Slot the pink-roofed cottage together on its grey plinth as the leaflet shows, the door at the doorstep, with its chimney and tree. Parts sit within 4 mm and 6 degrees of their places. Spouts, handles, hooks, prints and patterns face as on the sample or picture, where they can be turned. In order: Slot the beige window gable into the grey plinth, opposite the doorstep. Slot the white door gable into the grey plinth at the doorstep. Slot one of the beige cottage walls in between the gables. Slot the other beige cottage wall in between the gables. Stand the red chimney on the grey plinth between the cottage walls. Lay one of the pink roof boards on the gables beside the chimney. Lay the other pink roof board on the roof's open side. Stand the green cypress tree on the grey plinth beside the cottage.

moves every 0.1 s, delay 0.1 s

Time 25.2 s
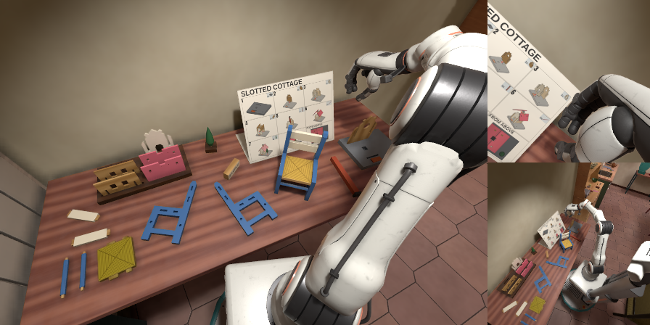C551 R599615432506597524461480590022t521545676i534588678m509589678r486557594l470556585e557540301

R447484495502499500500
R447486494502499500500
R447489493502498501500
R447491492
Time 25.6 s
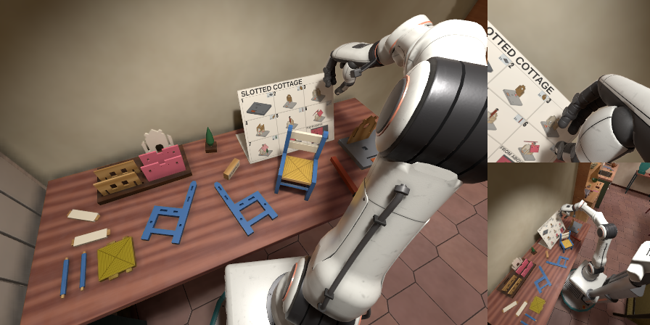C551 R576608430507596528459477588022t521545676i534588678m509589678r486557594l470556585e547534291

R447493491
R447495491500499502500
R448497491
R447499490499499502500
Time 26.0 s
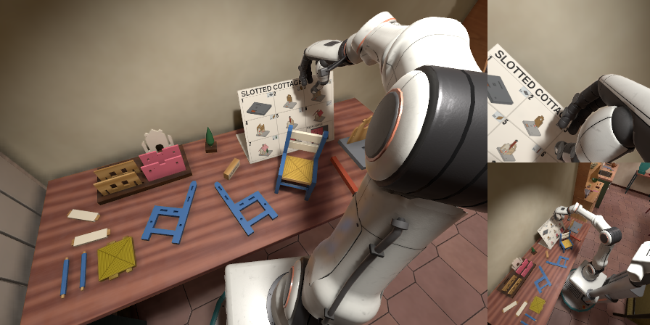C551 R551606426505596528458476588022t521545676i534588678m509589678r486557594l470556585e541532282

R447500490499499502500
R447502490499499502500
R447503490499499503500
R447504490498499503500
